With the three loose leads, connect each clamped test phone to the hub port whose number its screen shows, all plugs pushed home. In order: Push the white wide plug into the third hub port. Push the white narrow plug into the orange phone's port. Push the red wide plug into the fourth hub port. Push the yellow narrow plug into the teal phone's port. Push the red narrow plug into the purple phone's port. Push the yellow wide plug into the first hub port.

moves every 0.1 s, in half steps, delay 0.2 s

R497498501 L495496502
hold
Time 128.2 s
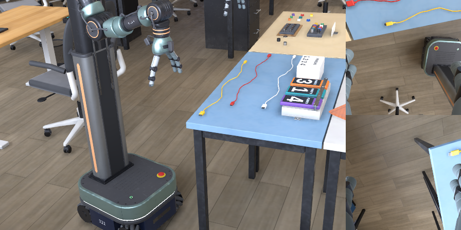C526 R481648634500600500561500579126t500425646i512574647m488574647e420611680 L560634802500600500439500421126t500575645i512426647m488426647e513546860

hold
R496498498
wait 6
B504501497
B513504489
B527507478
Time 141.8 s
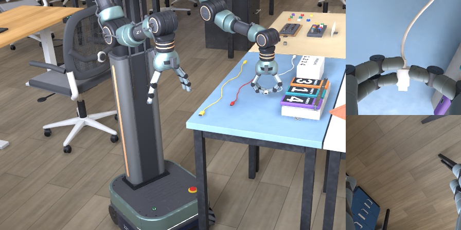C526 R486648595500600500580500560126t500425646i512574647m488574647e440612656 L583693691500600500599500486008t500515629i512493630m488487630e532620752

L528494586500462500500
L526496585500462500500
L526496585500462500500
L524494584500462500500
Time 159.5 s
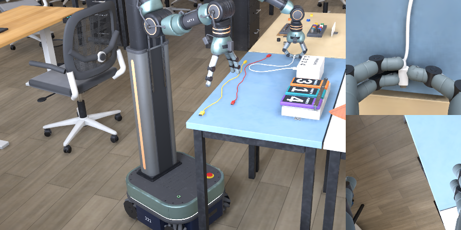C526 R532648625500600500569500573126t500425646i512574647m488574647e476611677 L639704816500600500406500533005t500513629i512492629m488489630e571602824

L465446442500538500500
L456462424500538500500
L453476412500538500500
L453488412500538500500
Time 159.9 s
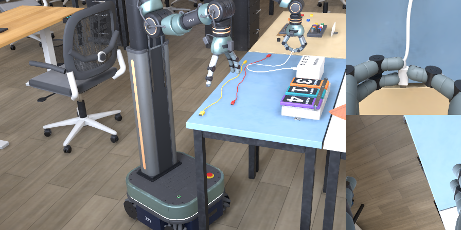C526 R532647625500600500569500573126t500425646i512574647m488574647e476611677 L634694807500600500416500554005t500513629i512492629m488489630e566601833

L452492409497540501500
L453494412497538501500
L453494412500538500500
L452496409500538500500
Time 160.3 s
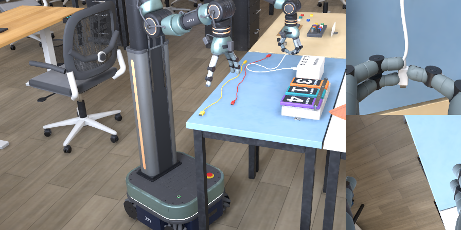C526 R532648625500600500569500573126t500425646i512574647m488574647e476611677 L625691789500600500433500575005t500513629i512492629m488489630e561607829

L451494411500538500500
L453494412500538500500
L453494412500538500500
L452496413500536500500
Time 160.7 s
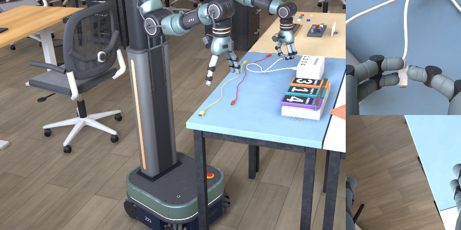C526 R532648625500600500569500573126t500425646i512574647m488574647e476611677 L615691771500600500456500590005t500513629i512492629m488489630e554615818

L451496411500538500500
L451496411500538500500
L453494412500538500500
L453494412500538500500
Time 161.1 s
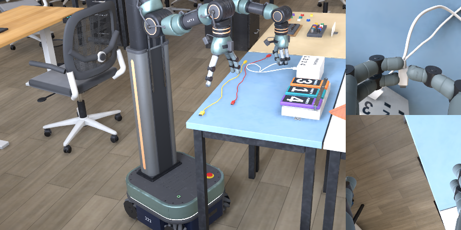C526 R532648625500600500569500573126t500425646i512574647m488574647e476611677 L606690753500600500482500598005t500513629i512492629m488489630e546621803

L455496413500538500500
L457500409500538500500
L467506410500538500500
L484514413498538499500
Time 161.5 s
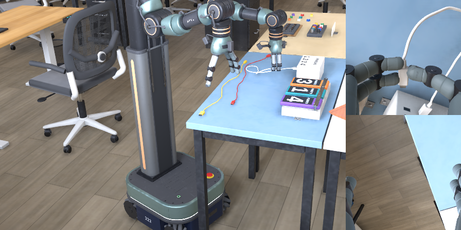C526 R532648625500600500569500573126t500425646i512574647m488574647e476611677 L597690734500600501509499600005t500513629i512492629m488489630e538622786

L514522438498538499500
L538526461500536500500
L547518480500524500500
L536506488497512501500
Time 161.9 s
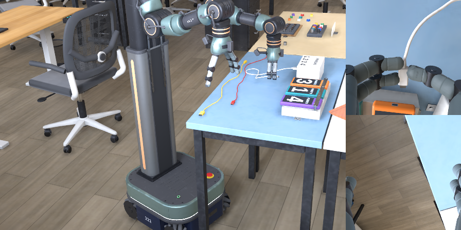C526 R532648624500600500569500573126t500425646i512574647m488574647e476611677 L596694719500600501535499594005t500513629i512492629m488489630e542620773

L520500496
hold
hold
hold
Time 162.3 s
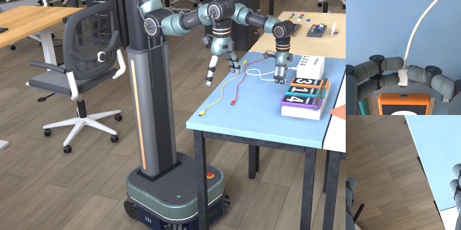C526 R532648625500600500569500573126t500425646i512574647m488574647e476612677 L603696716500600500543500590005t500513629i512492629m488489630e547618770

hold
hold
L500498500
L502498501
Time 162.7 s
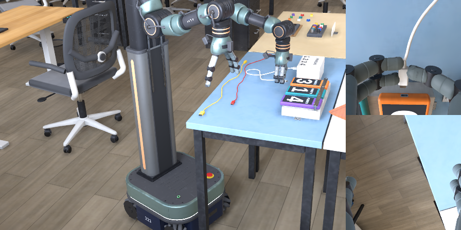C526 R532648625500600500569500573126t500425646i512574647m488574647e476611677 L603696716500600500543500590005t500513629i512492629m488489630e547618770

L502498501
hold
hold
hold
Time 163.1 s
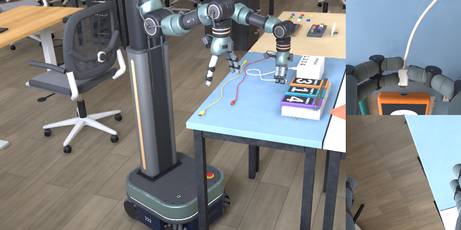C526 R532648625500600500569500573126t500425646i512574647m488574647e476611677 L603696716500600500543500590005t500513629i512492629m488489630e547618770

L504498502
L508498502
L509498500
L510498498
L511496496
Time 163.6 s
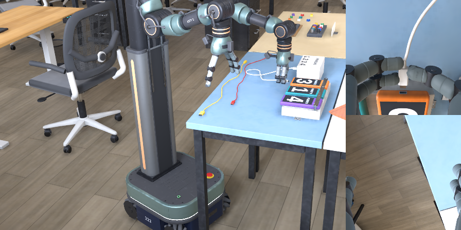C526 R532648625500600500569500573126t500425646i512574647m488574647e476611677 L604696716500600500543500590005t500513629i512492629m488489630e549617770

L511496496
L508498497
L510496498
L511496496501502498500
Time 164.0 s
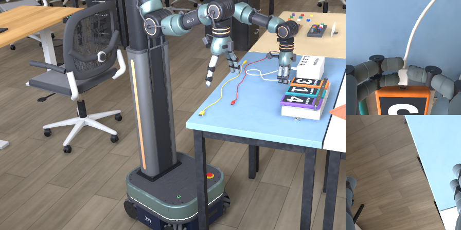C526 R532648625500600500569500573126t500425646i512574647m488574647e476611677 L606696715500600500543500590005t500513629i512492629m488489630e551616769

L515494496
L519494493
L521494492
L522492491
